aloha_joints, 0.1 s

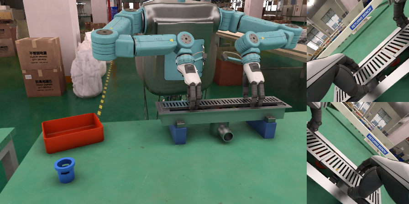R joints 85 33 -90 124 39 -96 99, 466 -107 125, 3 0 -100, 98 -18 3, 46, tips 15 15 124, 21 76 125, 4 76 125. L joints 83 38 -87 117 41 -77 72, 504 105 122, 2 0 -100, -98 17 -2, 46, tips 16 -14 124, 22 -74 125, 4 -75 125. Torso joints 288. Base. Camera 1185 -458 438, -90 26 -36, 28 96 -1
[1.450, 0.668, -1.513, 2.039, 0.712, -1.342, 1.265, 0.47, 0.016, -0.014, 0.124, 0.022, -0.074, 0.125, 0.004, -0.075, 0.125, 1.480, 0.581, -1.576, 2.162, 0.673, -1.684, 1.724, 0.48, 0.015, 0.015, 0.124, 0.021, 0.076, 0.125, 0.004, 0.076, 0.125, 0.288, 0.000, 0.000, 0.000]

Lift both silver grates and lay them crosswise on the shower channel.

[1.455, 0.669, -1.509, 2.040, 0.718, -1.344, 1.261, 0.32, 0.016, -0.038, 0.120, 0.021, -0.059, 0.122, 0.004, -0.065, 0.123, 1.482, 0.580, -1.573, 2.159, 0.683, -1.685, 1.720, 0.32, 0.017, 0.040, 0.119, 0.021, 0.063, 0.123, 0.004, 0.064, 0.122, 0.288, 0.000, 0.000, 0.000]
